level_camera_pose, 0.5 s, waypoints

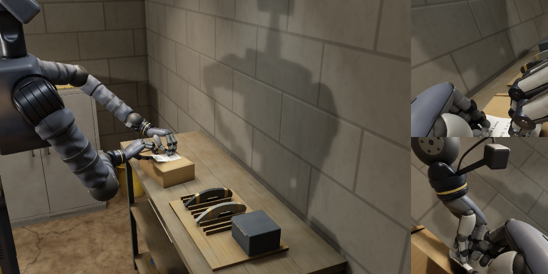R -226 706 1576, 71 57 41, 43 -81 39, 11, tips 15 34 124, 21 60 125, 4 59 125, -12 60 121, -27 62 109. L -155 717 1616, 40 83 -39, -86 49 15, 0, tips 15 -42 124, 21 -51 126, 4 -49 125, -12 -51 122, -27 -53 109. Base. Camera 809, 0 37 93, 100 0 0
R443677644571557541543419539011t500500500i500500500m500500500r500500500l500500500 L461679654540583461414549515000t500500500i500500500m500500500r500500500l500500500 B500500500

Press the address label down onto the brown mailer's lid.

R444675635550570550551429549000t499508500i500493500m500492500r500492500l500492500 L462678655540583461414548514000t500498498i499502499r500501500 B500500501
